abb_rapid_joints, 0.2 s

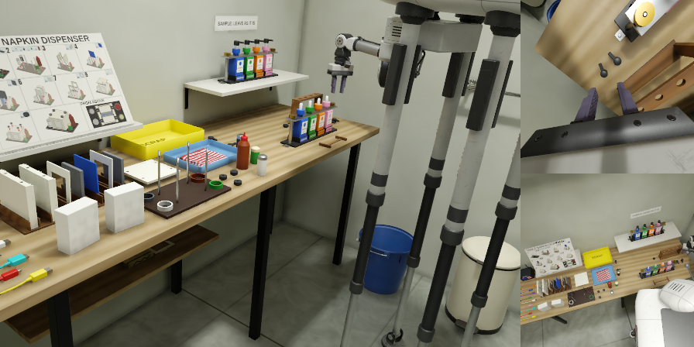R joints 66 89 -84 73 88 -95 21, 776 -311 158, 0 1 -100, 26 97 1, 36. Torso joints 652. Base. Camera -704 1291 581, 72 -58 -38, -60 -80 8
MoveAbsJ [66.3,88.9,-84.1,72.5,87.7,-95.4,21.0], vmax, fine, tool0;
g_MoveTo 35.8;
Set_torso [652.0];
Set_base [0.0,0.0,0.0];

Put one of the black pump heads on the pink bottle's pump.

MoveAbsJ [65.2,86.0,-87.1,68.7,85.6,-91.0,11.8], vmax, fine, tool0;
Set_torso [650.9];
